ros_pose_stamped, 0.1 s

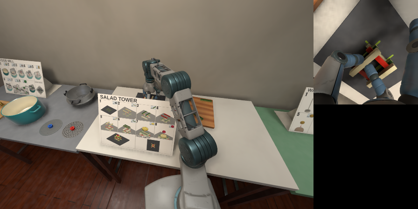R 683 118 64, 0 0 -100, 30 95 0, 8, tips 0 -18 158, 112 0 148, 0 9 157, -111 0 148. Base. Camera 21 154 670, 70 -8 -71, -12 -99 0
pose: {position: {x: 0.6832, y: 0.1177, z: 0.0638}, orientation: {x: -0.151, y: -0.989, z: 0.002, w: 0.001}}
gripper: {position: 0.0083}
thumb: {thumb_x: 0.0000, thumb_y: -0.0183, thumb_z: 0.1575}
index: {index_x: 0.1116, index_y: 0.0000, index_z: 0.1480}
middle: {middle_x: 0.0000, middle_y: 0.0091, middle_z: 0.1571}
ring: {ring_x: -0.1111, ring_y: 0.0000, ring_z: 0.1482}
base: {forward: 0.0000, left: 0.0000, turn_left: 0.000}

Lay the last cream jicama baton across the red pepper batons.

pose: {position: {x: 0.6831, y: 0.1178, z: 0.0612}, orientation: {x: -0.151, y: -0.989, z: 0.001, w: 0.001}}
gripper: {position: 0.0072}
index: {index_x: 0.1120, index_y: 0.0000, index_z: 0.1478}
middle: {middle_x: 0.0000, middle_y: 0.0091, middle_z: 0.1572}
ring: {ring_x: -0.1110, ring_y: 0.0000, ring_z: 0.1483}
